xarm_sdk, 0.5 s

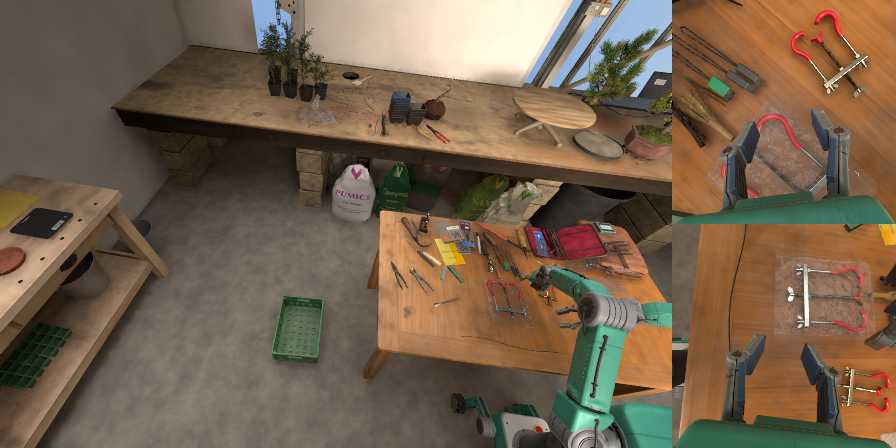R 444 89 965, 9 54 -84, 99 -16 0, 46. L 625 136 922, 31 -23 -92, -59 -81 0, 64. Base. Camera -115 1046 2086, 63 4 -78, 13 -99 6
right.set_servo_cartesian([444.2, 88.5, 965.0, 179.9, -33.1, 80.8])
right.set_gripper_position(338)
left.set_servo_cartesian([625.3, 136.0, 921.7, 179.9, -22.9, -36.2])
left.set_gripper_position(472)
base.move(0.0, 0.0, 0.0)

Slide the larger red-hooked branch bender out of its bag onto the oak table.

right.set_servo_cartesian([444.8, 88.7, 964.6, 179.9, -33.1, 80.8])
left.set_servo_cartesian([655.0, 136.8, 866.7, 180.0, -22.9, -36.3])
base.move(0.0, 0.1, 0.0)
